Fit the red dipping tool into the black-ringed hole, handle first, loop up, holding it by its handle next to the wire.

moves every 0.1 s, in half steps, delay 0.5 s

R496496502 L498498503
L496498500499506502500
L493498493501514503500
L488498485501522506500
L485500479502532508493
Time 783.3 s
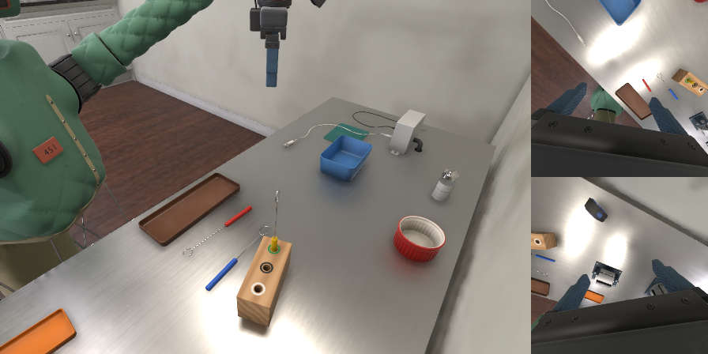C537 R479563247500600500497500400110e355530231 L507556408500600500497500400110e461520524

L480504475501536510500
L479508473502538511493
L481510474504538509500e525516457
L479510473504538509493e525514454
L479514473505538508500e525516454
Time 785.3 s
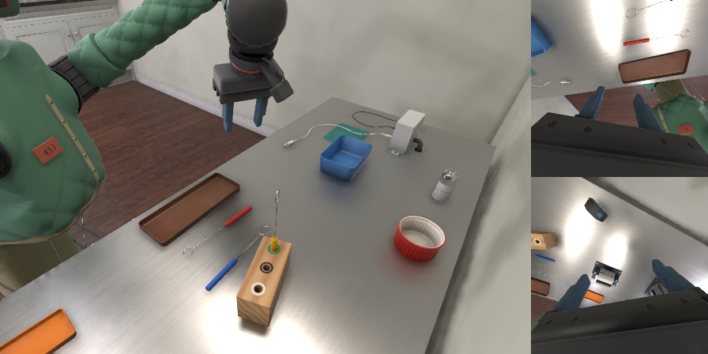C537 R479563247500600500497500400110e355530231 L492575381489595529407500464052e469517489

L486540477510538499500e496494438
L487540480510536499500e506512447
L490544482508536498500
L490546482509538496500
L491544485509538496500
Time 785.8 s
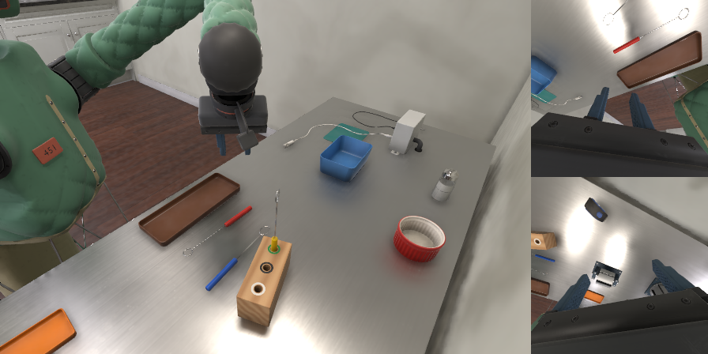C537 R480563247500600500497500400110e355530231 L489585374499592539400500497037e468513475

L491544485509538496500
L493544488509538496500e508518462
L492546490508538495500
L495542492508536495500
L498536496506530494500
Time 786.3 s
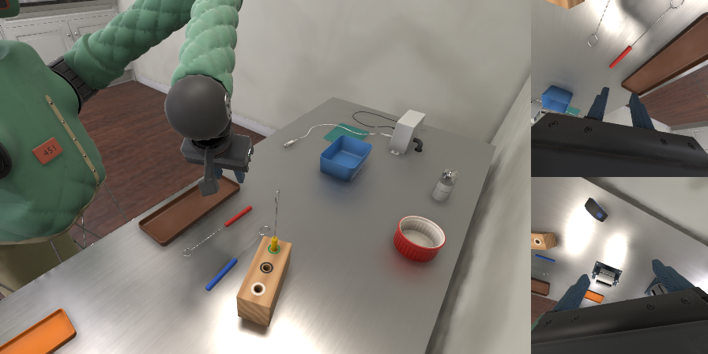C537 R479563247500600500497500400110e355530231 L487597368515588545405500531037e469516466

L499528497505524496500
L497522498502518497500
L497514501502512497500
L498508503501508498500
hold
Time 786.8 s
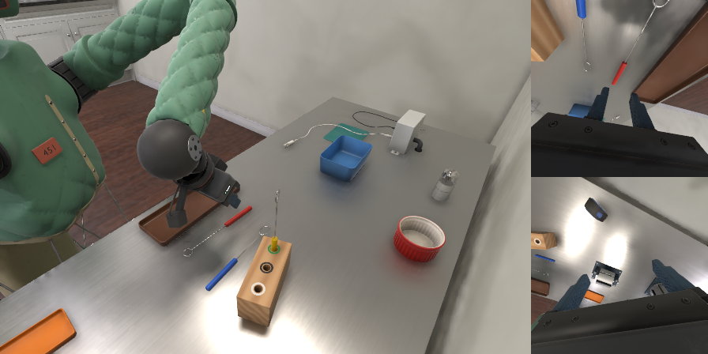C537 R479563247500600500497500400110e355529231 L486609365532584545419500559037e470519460

L499498502
hold
hold
hold
hold
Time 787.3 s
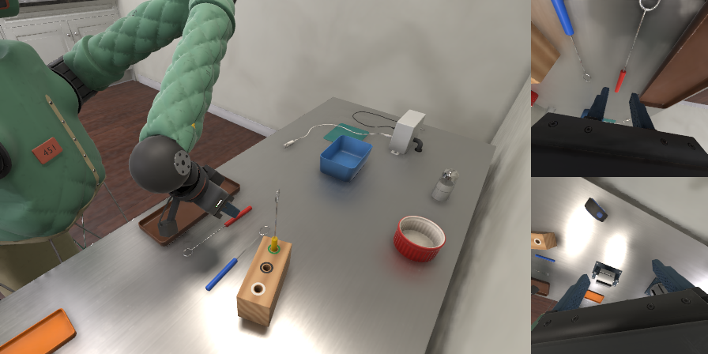C537 R479563247500600500497500400110e355529231 L486613365538582542426500567037e471520459

hold
L496494502
L495494504
hold
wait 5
L502508501e502508485
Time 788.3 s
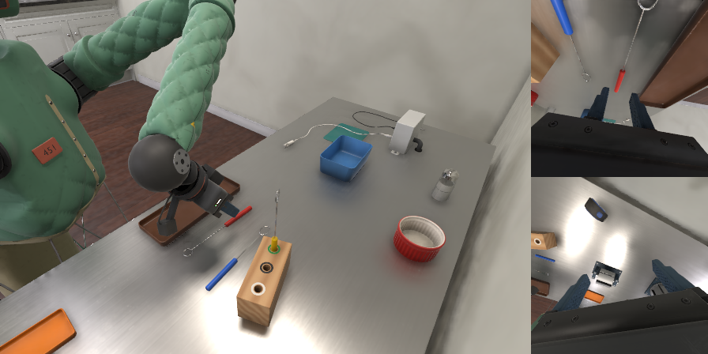C537 R479563247500600500497500400110e355529231 L485613365538582542426500567037e471520459

L502520501
L502532501501502498500
L499536502
L499532502
L499524502
L498516503
L498508503
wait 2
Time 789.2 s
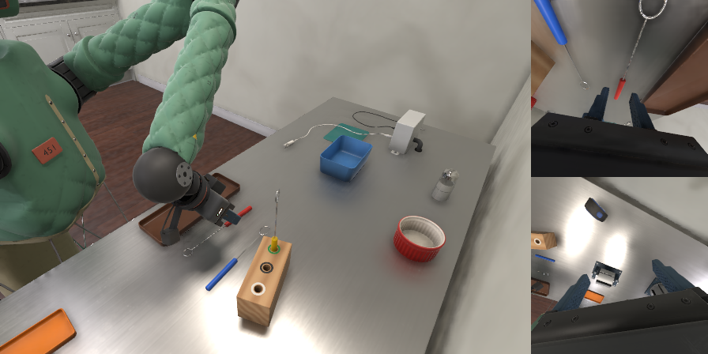C537 R479563247500600500497500400110e355529231 L486620365539582543426500568037e472523457

L497498501500500500463
hold
hold
hold
hold
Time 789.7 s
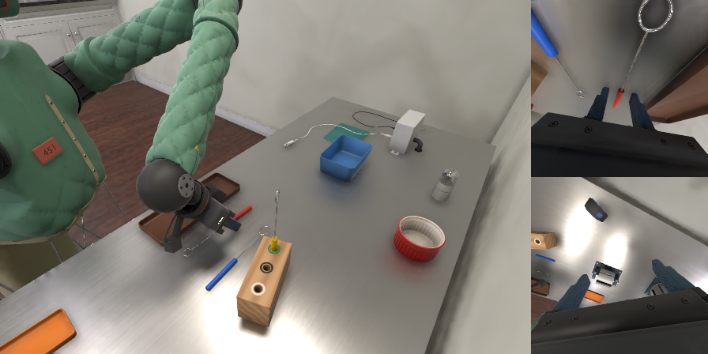C537 R479563247500600500497500400110e355529231 L486623365539582542426500568037e473525456

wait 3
L499484502
L499472502497496501500
L497462501491488506500e499498509
L497460501486478510500
L498456496483472513500
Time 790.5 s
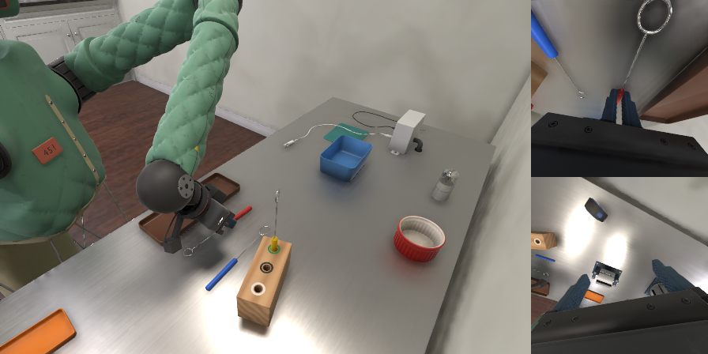C537 R479563247500600500497500400110e355529231 L486623365539582543426500568010e473525456

L499456494481468514500
L500456493480468513500
L499458490478468512500
L499458487477468509500e507510519
L498460485477468509500e506508516
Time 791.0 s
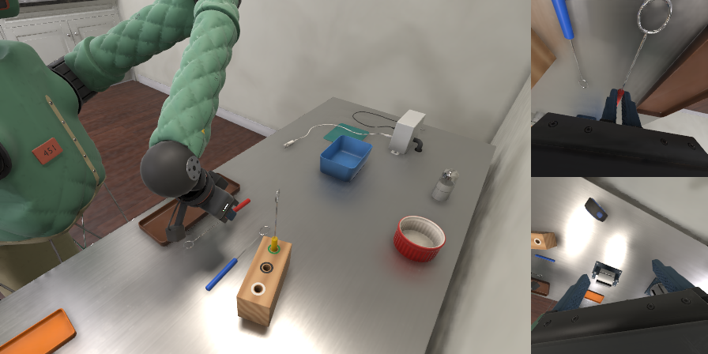C537 R479563247500600500497500400110e355530231 L486614364526588539416501555010e473523462

L499458483477468507500
L500462481475468506500
L501466479476468504500
L501468479476468504500
L502468478475468503500e503506514
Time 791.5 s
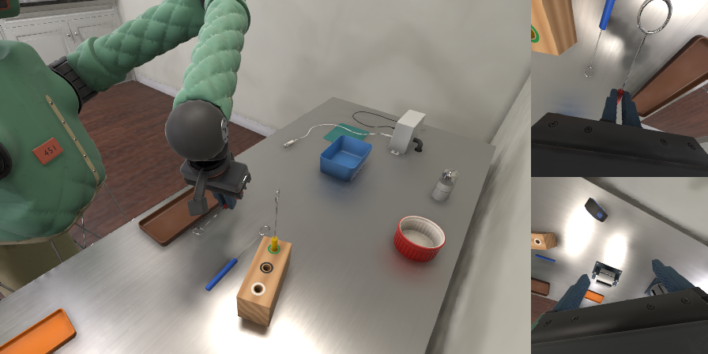C537 R479563247500600500497500400110e355530231 L486605361509596528405500531010e474524470

L501470477474468500500
L502470475475468498500
L503472476476468497500
L507474474476468497500
L506478473474468496500
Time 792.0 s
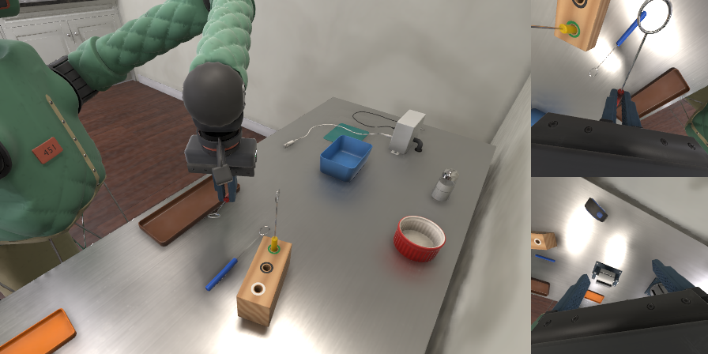C537 R479563247500600500497500400110e355530231 L487596355500600508400500503010e475525476

L507480471475468494500e496492502
L507480474477468492500
L507480474478468490500
L507484474477468488500
L511484471477468488500
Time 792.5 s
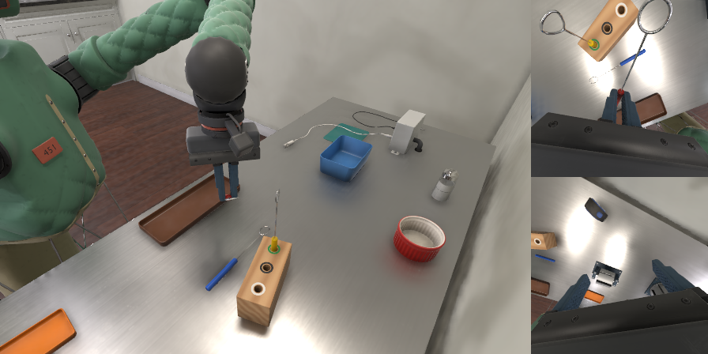C537 R479563247500600500497500400110e355530231 L489590348503599487403500474010e474524481

L513486473478468486500e486476481
L512490474481468485500e483470475
L512490474481468485500e480468468
L513492475482468484500
L514496478483468482500
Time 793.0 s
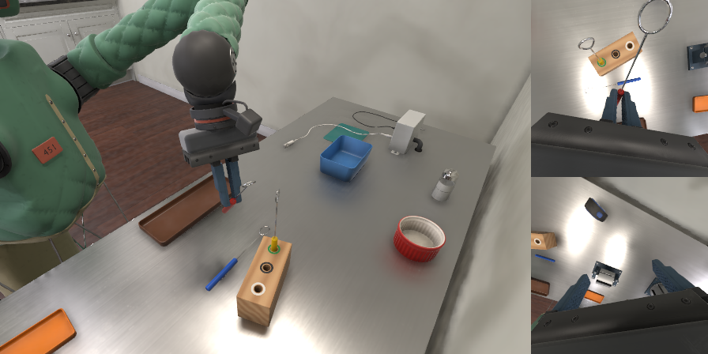C537 R479563247500600500497500400110e355530231 L492586339520593469417500445010e471518482

L516498479484468480500
L517500480484468480500
L519502481485468479500
L520504484488468478500e479478429
L521504485488468478500
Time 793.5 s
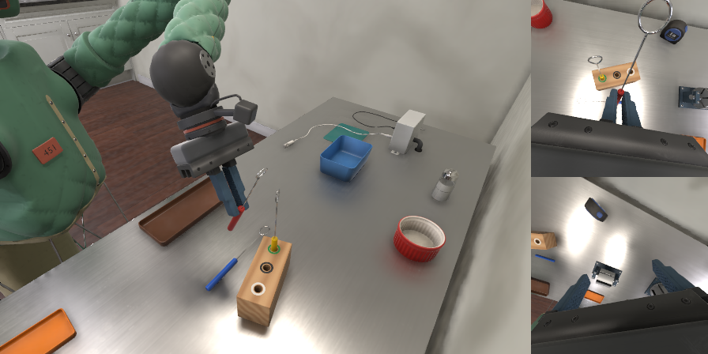C537 R479563247500600500497500400110e355530231 L496585333543583464436500423010e464508476

L520506487491468477500
L518508490492470479500
L518508495493474481500
L514506497494480487500e492506445
L510504499496486491500
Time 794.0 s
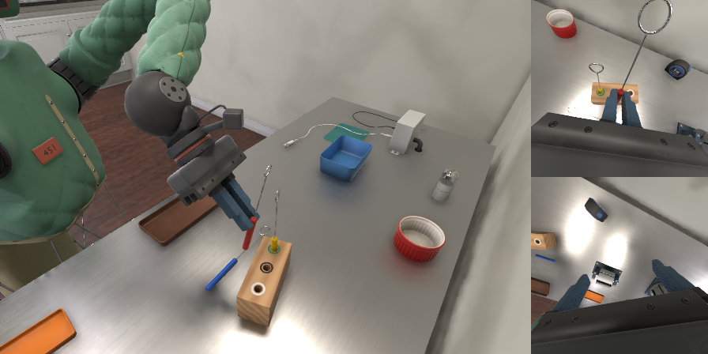C537 R479563247500600500497500400110e355529231 L501587328564570470458500409010e458500462

L504500500500492493500
L501500503500496496500
hold
hold
L499496502
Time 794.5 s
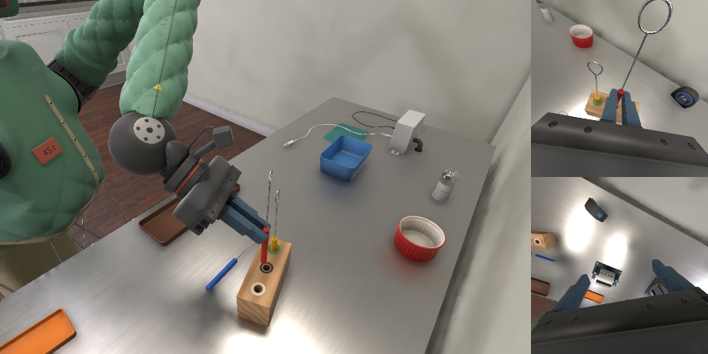C537 R479563247500600500497500400110e356529231 L506589326579558482478499402010e454499450

hold
hold
hold
hold
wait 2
L496502502
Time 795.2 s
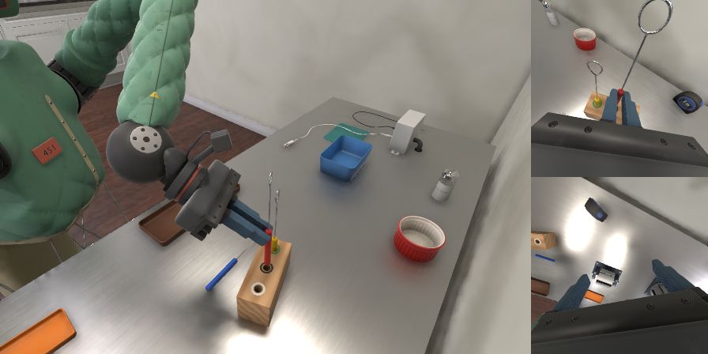C537 R479563247500600500497500400110e355529231 L506590326580557483479500402010e454499448

L496506502
L496508502
L497506501
L497506501
L498506503
L498508503
L498510503
L497512501
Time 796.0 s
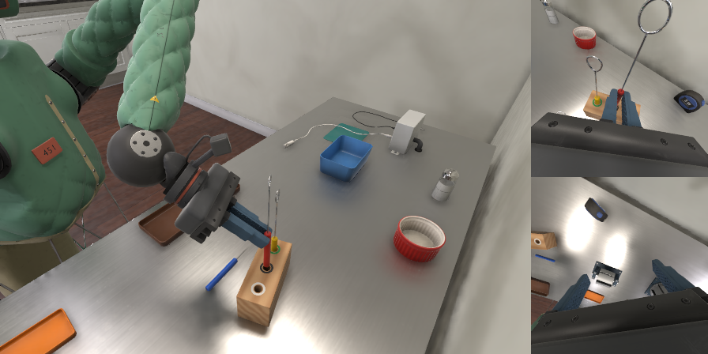C537 R479563247500600500497500400110e356529231 L506592326580557483479500402010e454500447

L497514501e507516481
L499518502e508516479
L498520503e510520480
L498522503e513522483
L498522503e512524481
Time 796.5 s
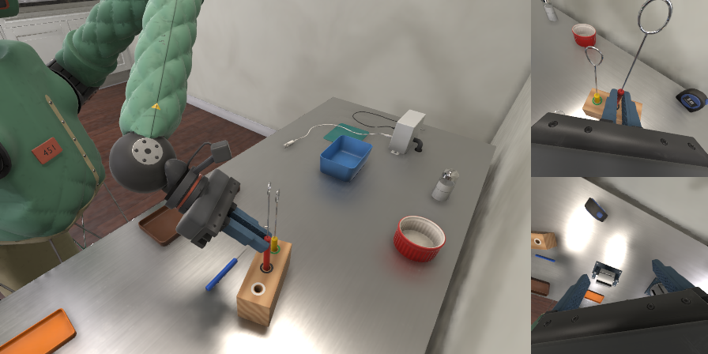C537 R479563247500600500497500400110e355529231 L506595326580557483479500402010e455501447

L499522502e512522481
L499520502
L499514502
L496512502
L496506502
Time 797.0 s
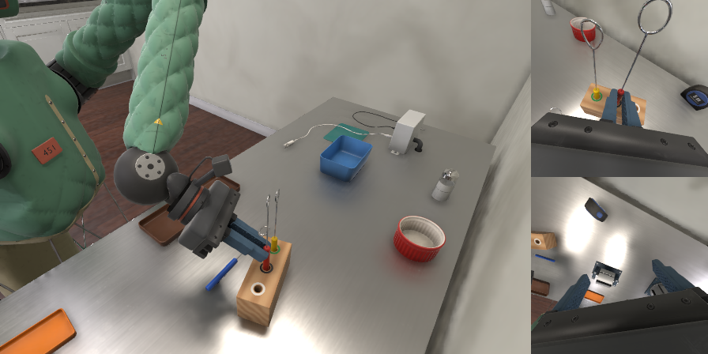C537 R479563247500600500497500400110e355529231 L506601326580557483479500402010e457504444

L497502501
hold
hold
hold
L499498502499500502520
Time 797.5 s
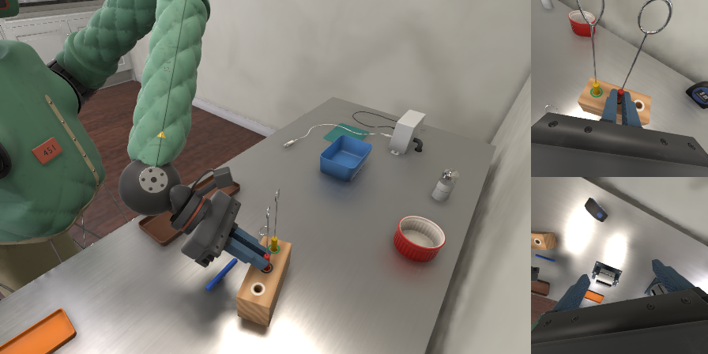C537 R479563247500600500497500400110e355529231 L506605326580557483479500402010e458506443

hold
hold
L498498503
hold
hold
L493494503
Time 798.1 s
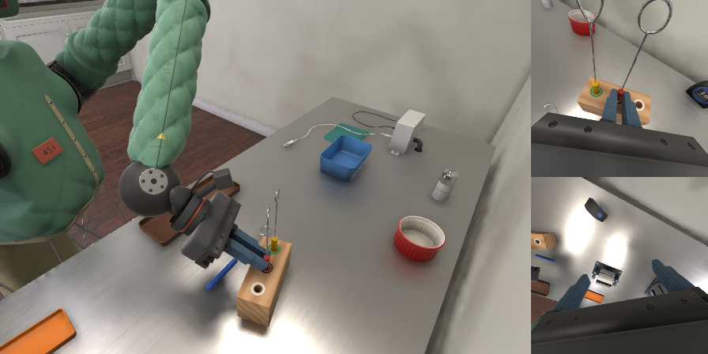C537 R479563247500600500497500400110e356529231 L506605326580558483479500402022e458506443

L482490505
L469482508e491492492
L455472512e483482494
L444460514e479476499
L441452515e479474503
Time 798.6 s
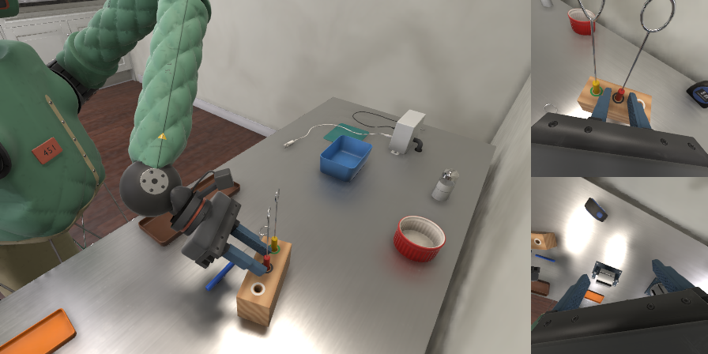C537 R479563247500600500497500400110e355529231 L505606326580558482479499402030e458506443

L444446514
L449446513
L460452510
L471464508
L482476505e490492494
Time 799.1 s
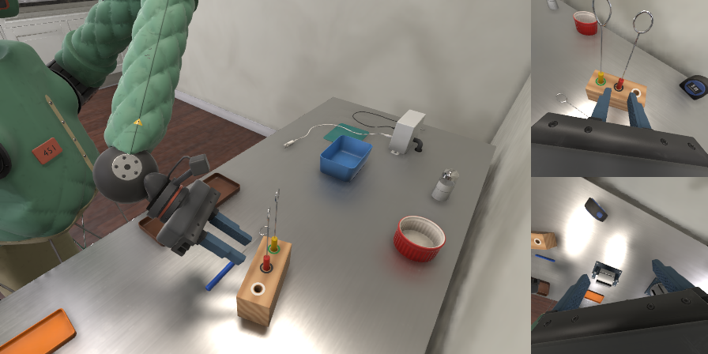C537 R479563247500600500497500400110e355529231 L494598328580558482479499402030e453499446

Le496500488
hold
hold
hold
hold
